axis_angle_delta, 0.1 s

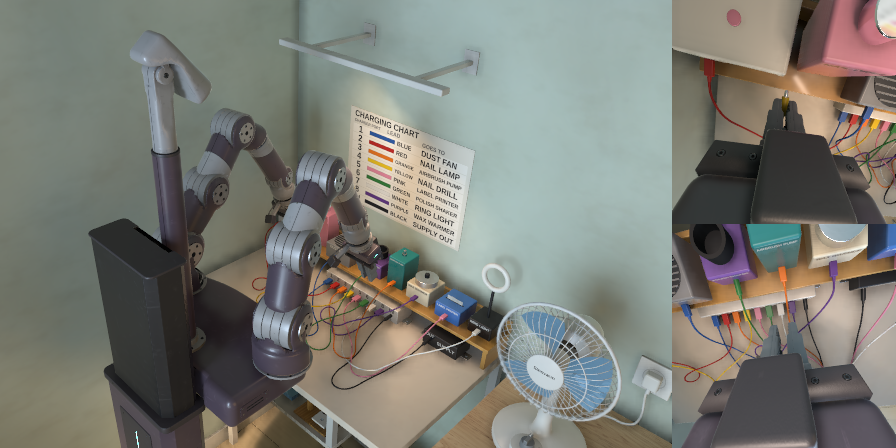R 475 -82 164, 37 0 -93, -1 -100 0, 14. L 525 257 128, 32 1 -95, 4 -100 0, 9. Base. Camera -642 -956 1154, 64 57 -51, 69 -73 4

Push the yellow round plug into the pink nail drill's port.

right position: 0.0 0.0 0.0
left position: 1.5 -0.4 0.5; rotation: -0.01 -0.21 -0.98 2.6; gripper: 0.0
base: 0.0 0.0 0.0
